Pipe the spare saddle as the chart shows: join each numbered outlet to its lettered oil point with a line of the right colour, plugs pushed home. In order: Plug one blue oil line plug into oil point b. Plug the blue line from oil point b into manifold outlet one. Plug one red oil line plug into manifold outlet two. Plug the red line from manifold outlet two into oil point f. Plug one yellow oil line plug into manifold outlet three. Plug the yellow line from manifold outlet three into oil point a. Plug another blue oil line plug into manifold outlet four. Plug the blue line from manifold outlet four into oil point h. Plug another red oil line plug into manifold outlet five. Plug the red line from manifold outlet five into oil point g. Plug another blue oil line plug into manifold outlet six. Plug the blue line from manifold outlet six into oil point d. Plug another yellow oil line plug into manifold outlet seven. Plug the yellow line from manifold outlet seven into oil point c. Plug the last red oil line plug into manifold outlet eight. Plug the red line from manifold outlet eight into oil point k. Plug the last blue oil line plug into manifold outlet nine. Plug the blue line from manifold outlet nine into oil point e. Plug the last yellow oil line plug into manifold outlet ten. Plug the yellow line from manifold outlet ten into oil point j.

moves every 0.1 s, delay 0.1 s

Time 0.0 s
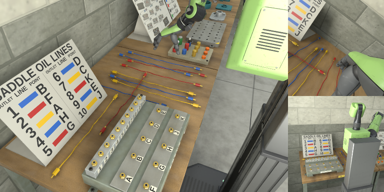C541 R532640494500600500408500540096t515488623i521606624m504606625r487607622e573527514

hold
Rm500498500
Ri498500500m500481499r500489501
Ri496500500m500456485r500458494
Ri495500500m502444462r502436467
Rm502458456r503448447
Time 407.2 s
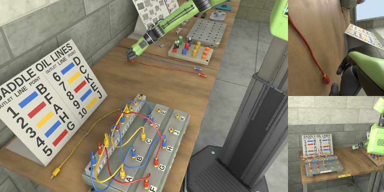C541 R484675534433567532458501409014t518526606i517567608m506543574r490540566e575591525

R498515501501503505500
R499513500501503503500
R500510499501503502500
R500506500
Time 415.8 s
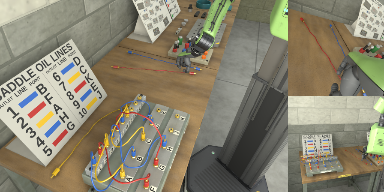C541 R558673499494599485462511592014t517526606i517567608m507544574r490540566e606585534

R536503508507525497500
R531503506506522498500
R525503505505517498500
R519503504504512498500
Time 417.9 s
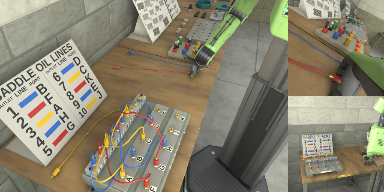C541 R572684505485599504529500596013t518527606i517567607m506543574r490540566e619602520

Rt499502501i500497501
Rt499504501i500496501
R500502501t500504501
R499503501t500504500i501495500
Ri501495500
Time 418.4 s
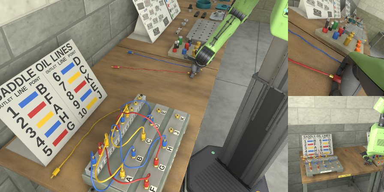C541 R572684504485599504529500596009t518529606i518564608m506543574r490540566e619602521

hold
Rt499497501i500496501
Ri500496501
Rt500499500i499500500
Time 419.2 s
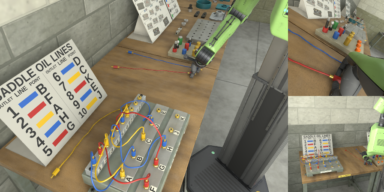C541 R571684504485599504529500596004t518532605i518559606m506543572r490540564e619602520

Rt500504499i501494499m500500497r500500497
Rm500500497
Rm500500497r500500497
hold
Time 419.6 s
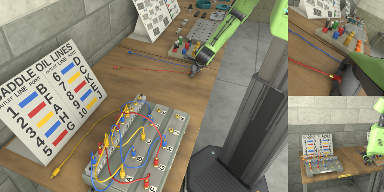C541 R572684504485599504529500596003t518533605i519559607m506543569r490540561e619602520

Rm500500497r500501497
R499500502
R497489502502499501500m500500497r500501498
R495477503503498502500
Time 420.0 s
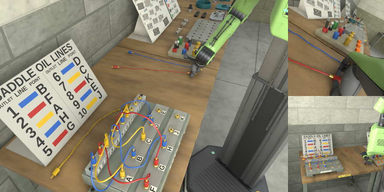C541 R571684505485599504529500596002t518533606i519559607m506543565r490541558e619602520

R489475501501490500500t500502498i501496498m500501498r500501499
R484481500499481498500t499500499i500498499
R481488499497475496500m500501501r500501501
R482492498497473495500t500500499m500500502r500500502
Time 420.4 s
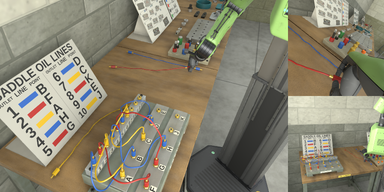C541 R566674505485599502510499600004t518533606i518559608m506544563r490542557e615596526

R482495496497473494500m500500503
R482496496498473495500
R483497496498472495500
R483498495499472495500
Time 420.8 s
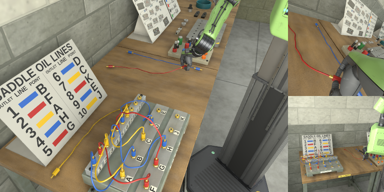C541 R559673503494600494469504595004t518532606i518559608m506544566r490542558e607588533

R484499495500473495500
R484499495500473495500
R484500494500472495500
R484500494500472496500
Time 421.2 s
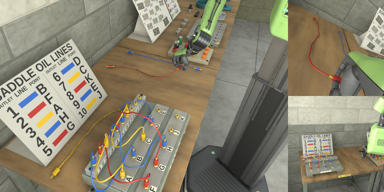C541 R552672501505600494434508575004t518532606i518559608m506544566r490542558e598580537

R485501494500473496500
R486502494500473496500
R486503494500472496500t500502499i501497499r500500501
R486503494500472497500
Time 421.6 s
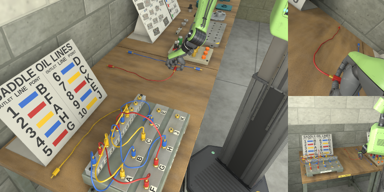C541 R546673498513599498410513542004t518532606i518559608m506544566r490542558e589573538

R487504495499473497500
R488505495498473497500
R489506495498473498500
R490506496497473499500
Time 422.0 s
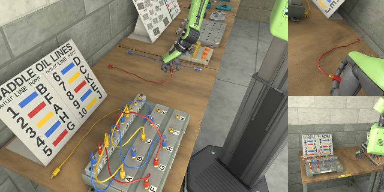C541 R541675496518598503402518502004t518533606i519559608m506544566r490542559e580568538

R491506496495473499500
R493506497493473500500
R495505498492475501500t499503498i500496498r500500499
R497502499492478501500i500495498m500500499
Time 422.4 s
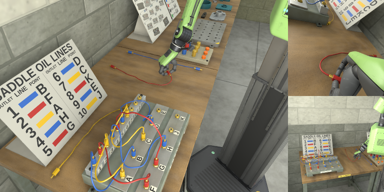C541 R538678495517598503409517462004t518533606i519559608m506544566r490542559e576566537

R499501499492483502500t499504498m500500498r500500498
R500501500493488502500t500504498i501494497r500501498
R501503501496494503500t500505498i501494497m500501498
R500506501498499504500t500503498i501496498m500501498r500501498
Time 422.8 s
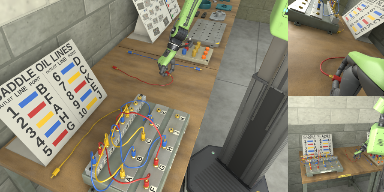C541 R537678495514599496420509441003t518533606i518558607m506544565r490543557e577566537

R500509501499502506500t500501499i500498500m500500499r499500500
R500511500499503506500m500499502r500499501
R501510499499502505500i500497499r500499502
R502509498500502504500m500500503r500499502
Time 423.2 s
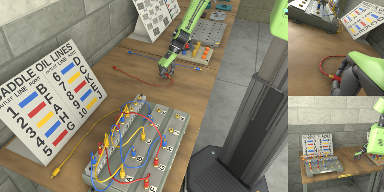C541 R537682495507600494418502443003t518533606i518559608m506544564r490542557e584573537

hold
R500502499500500501500
hold
hold
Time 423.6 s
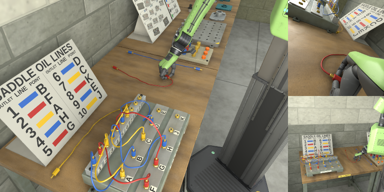C541 R537684495504600494418500443003t518533606i518558607m506544566r490542559e589577537

R500501499503496502500t500502499
R500501499507492505500m500500499
R500501499509487507500
R501501499510483508500r500500499
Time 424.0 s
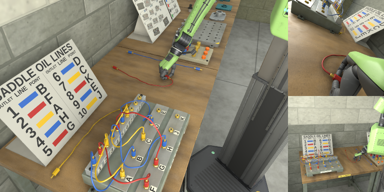C541 R537684495499600500423499437002t518533606i519558606m506544566r490542559e589577537

R501501499510479510500
R501501500509477510500
R502501501508477511500i500498501r500500501
R502502501507477512500t499501500m500500501
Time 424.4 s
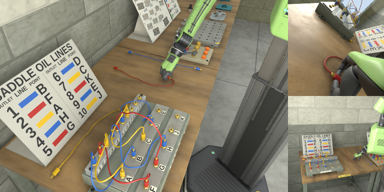C541 R536684494483598510446499416002t518534606i519558606m506544565r490542558e589578537

R503502501507477513500i500498501
R503502502506477513500i500498500r500500501
R502502503505478514500m500500501
R502502503504478516500
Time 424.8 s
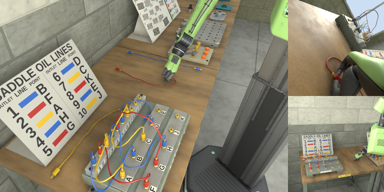C541 R536683494461592508477499403002t518534605i518559607m507544566r490542559e591579536

R502503504503479517500
R502503504502481519500t500499501m500500501
R502503504500484519500r500500501
R502503504499486519500
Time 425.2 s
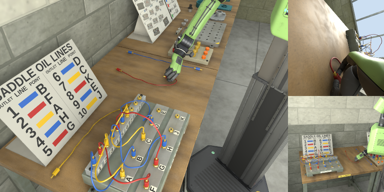C541 R535683493438578495507499400002t518534605i518559606m507544567r490542560e595582535

R502503504499490517500t500500501
R501503504499493514500
R501503504500497509500
hold
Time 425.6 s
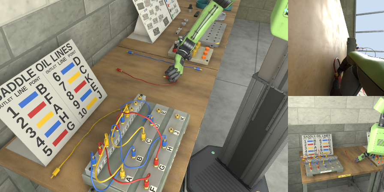C541 R535682493424562483521499402002t517534605i518559607m507544568r490542560e600588533

hold
R503491506499494499500t501502499i501496499m500500501
R504479506496489497500t502508496i502490496
R497472489490491492500t502515492i503485491m500500499r500500499
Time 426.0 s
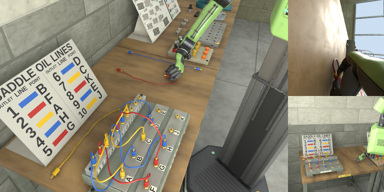C541 R536680494425562478527498404002t518534606i518559607m507544568r490542560e600587533

R489472471485497487500t502517491i503483490m500500497r500501497
R482473456482503484500t502516492
R478475448481508481500t501511495i502488493m500500497
R477475446481510480500t500506497i501492496m500500497r500501498
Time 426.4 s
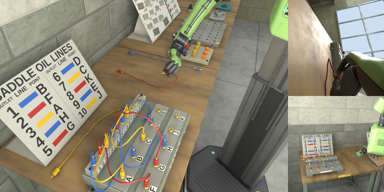C541 R531669480438569462525471408001t518535605i519558608m507544565r490543558e591581535

R477475448482511481500t500507497i500491495r500501498
R478477450482513481500t502510495i499490493m500501498
R480478452482514481500t502512494i501488492r500500499
R481480455483515482500t502514492i503486491
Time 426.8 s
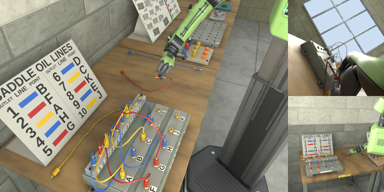C541 R522659457452574452496444417002t517534606i519558607m507545562r490544556e587587532

R481483458483516483500t502516491i502484490
R481486461484517483500t503517490i499484489
R482487464484517482500i502483489
R483489467484517482500
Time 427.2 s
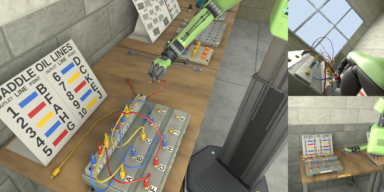C541 R514652439459573445462432438001t517535605i519557607m507545562r490544555e589598524

R483492470485517482500t504516491
R482494473486517482500
R482496475486517482500
R482498478486517481500
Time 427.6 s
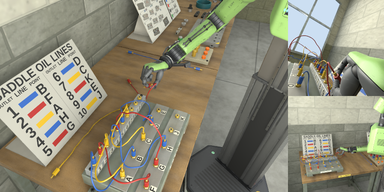C541 R507648427464571439431436467001t518535605i519557607m507545562r490544555e592610513

R482500480486517480500t502515492i503485490
R483501482487516480500t503516491i504483489
R484502483487516480500t502515492i503485490
R484503484487516480500t503516491i504483489
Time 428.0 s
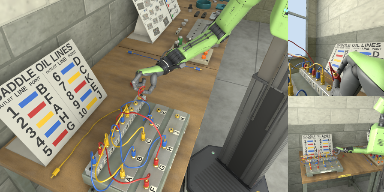C541 R500648419469567433410456498001t517535605i518557607m507545562r490544555e592619500

R485505485488516480500t502515492i503485490
R486505486489515481500t502510495i502488493
R488505488491514483500t502507497i502491495
R491504491493511486500t502506498i499492495
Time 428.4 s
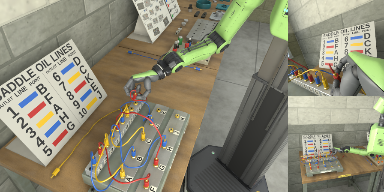C541 R494650412472564428404486525001t517535605i524557607m507545562r490544555e590624488

R493503494495509490500
R496501497497505494500
hold
hold
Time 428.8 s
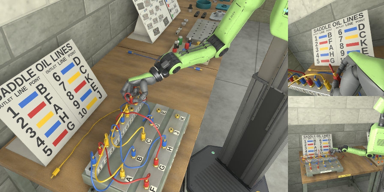C541 R491651410472563427407500536002t518534606i519558607m507545562r490544555e587626481

hold
R500500500
R500501499498499502500
R499502498495498505500
R499502498492497507500
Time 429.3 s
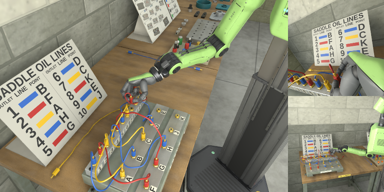C541 R491651410472561426406500535002t518534606i519558607m507545562r490544555e587626481

R501502498491496508500
R501503499493497507500
R500505499
R500506499
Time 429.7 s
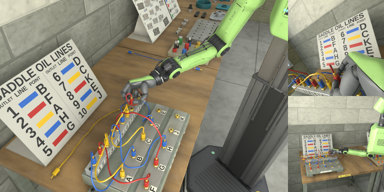C541 R491652408470550419405493531002t518534606i519557607m507545562r490544555e589626482

R500506499
R500505500
R500506500t501508496i502491496
R500506500
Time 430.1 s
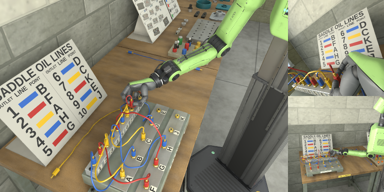C541 R491654408470549418405493531002t518534606i519557607m507545562r490544555e589626482

R500506500
R500505500503500499500t500509496
R500504500508500497500t500511495i501489494
R499504500511500496500t500513494i501487493
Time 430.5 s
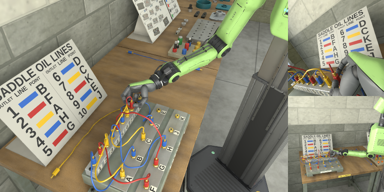C541 R491656408470550419405493531002t519534606i520557607m507545562r490544555e589626481

R499503500512500496500t501515493i502485492
R500503500513500496500t501517491i502484490
R500503501513499496500t501519489i502482488
R501503501513499496500t502520488i504481487
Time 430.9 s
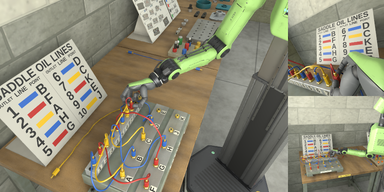C541 R491657408473564428405493529002t518535606i518557608m507545562r490544555e588626479

R501502501513498496500
R502504502510498497500
R502507503505499498500
R503509504
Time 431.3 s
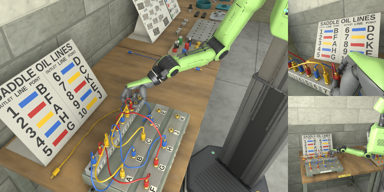C541 R491657408478576439404492525001t518535606i519557608m507545562r490544555e585627476

hold
hold
R501504504495500502500
R500501504488501506500t502520488i504479486
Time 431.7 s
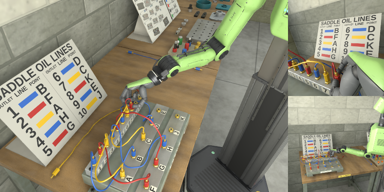C541 R491657408478576439404492525001t519535605i519557608m507545562r490544555e586627476

R500502504490500505500
R501503504
R501505503t502521488
R501506503
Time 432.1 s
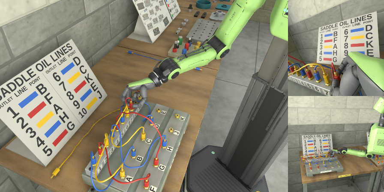C541 R491657408473567430404489526001t519535606i519557608m507545562r490544555e588626479

R502508504
R502511505
R503514505
R503515505
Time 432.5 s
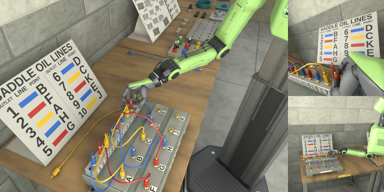C541 R491657408473566430404488526001t519536605i519557608m507545562r490544555e588626479

R503516505
R503517505
R503518505
R503519506
